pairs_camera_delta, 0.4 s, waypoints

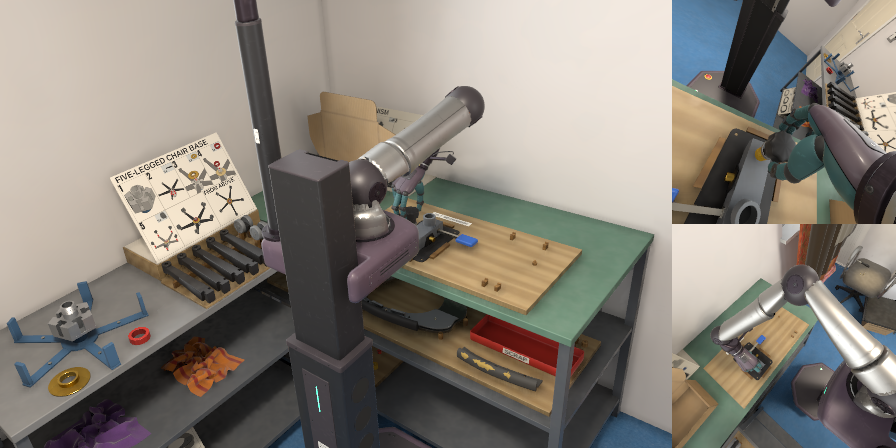R 228 -37 1893, 9 86 50, -77 38 -52, 55, tips 15 12 124, 24 81 126, 6 82 125, -10 40 66, -21 39 59. Base. Camera 1853, -9 -87 -49

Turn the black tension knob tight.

position x=-1 y=-1 z=+1 rotation rx=-1.7 ry=-11.5 rz=-6.4 grip=-1 thumb thumb_x=+0 thumb_y=+0 thumb_z=+0 index index_x=+0 index_y=+0 index_z=+0 middle middle_x=+0 middle_y=+0 middle_z=+0 ring ring_x=+0 ring_y=+0 ring_z=-1 little little_x=+0 little_y=+0 little_z=+0 | base forward=+0 left=+0 turn_left=+0.0
